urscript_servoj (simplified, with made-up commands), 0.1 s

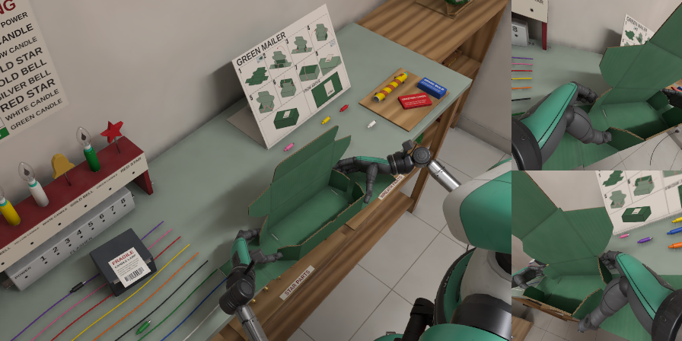R joints -11 17 28 115 82 -60 15, 446 -277 54, 25 88 -40, 96 -28 -1, 96, tips 15 -25 116, 21 118 117, 4 116 119, -13 113 118, -28 110 98. L joints 42 30 -39 86 90 -48 15, 544 -4 51, -29 -80 -53, -94 35 0, 72, tips 15 -2 125, 21 -88 128, 4 -91 126, -13 -101 122, -28 -101 104. Torso joints 220. Base. Camera 221 587 1142, 33 -55 -76, -86 -51 0
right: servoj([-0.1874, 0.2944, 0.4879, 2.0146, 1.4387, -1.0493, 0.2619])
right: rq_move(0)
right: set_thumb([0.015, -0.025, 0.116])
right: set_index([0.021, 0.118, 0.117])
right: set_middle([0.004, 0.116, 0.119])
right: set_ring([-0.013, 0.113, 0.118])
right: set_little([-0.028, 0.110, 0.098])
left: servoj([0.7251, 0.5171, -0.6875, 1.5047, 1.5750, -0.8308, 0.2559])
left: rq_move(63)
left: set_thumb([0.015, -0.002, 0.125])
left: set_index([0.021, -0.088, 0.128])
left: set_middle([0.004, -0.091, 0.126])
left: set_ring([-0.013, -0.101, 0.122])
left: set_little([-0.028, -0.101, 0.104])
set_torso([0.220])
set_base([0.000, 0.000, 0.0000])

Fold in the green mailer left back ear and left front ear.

right: set_thumb([0.014, -0.028, 0.114])
right: set_index([0.021, 0.120, 0.115])
right: set_middle([0.004, 0.121, 0.116])
right: set_ring([-0.013, 0.119, 0.113])
right: set_little([-0.028, 0.118, 0.092])
left: servoj([0.7265, 0.5184, -0.6858, 1.5036, 1.5771, -0.8340, 0.2553])
left: rq_move(171)
left: set_thumb([0.015, -0.029, 0.127])
left: set_index([0.021, -0.065, 0.123])
left: set_middle([0.004, -0.075, 0.124])
left: set_ring([-0.013, -0.088, 0.122])
left: set_little([-0.027, -0.090, 0.109])
set_base([0.000, 0.000, 0.0001])
